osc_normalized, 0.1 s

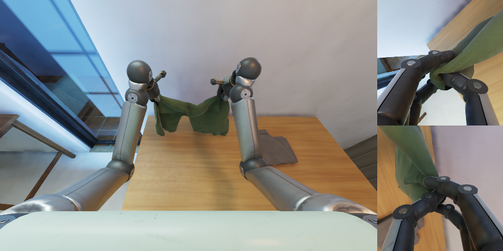R 655 -175 394, 53 9 -84, 85 -4 53, 0, tips 0 -2 143, 23 -13 140, 0 12 150, -23 -7 141. L 638 172 393, 54 7 -84, -60 -67 -44, 0, tips 0 4 144, 23 10 141, 0 -13 149, -23 8 142. Base. Head 0 52. Camera 132 0 807, 61 0 -79, 0 -100 0

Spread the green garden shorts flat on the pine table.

[-0.010, -0.009, 0.039, -0.005, -0.042, 0.006, 1.00, 0.000, 0.000, 0.000, 0.000, 0.000, 0.000, 0.000, 0.000, 0.000, 0.000, 0.000, 0.000, -0.009, 0.012, 0.039, 0.043, -0.039, -0.047, 1.00, 0.000, 0.000, 0.000, 0.000, 0.000, 0.000, 0.000, 0.000, 0.000, 0.000, 0.000, 0.000, 0.000, 0.000, 0.000, 0.000, 0.000]
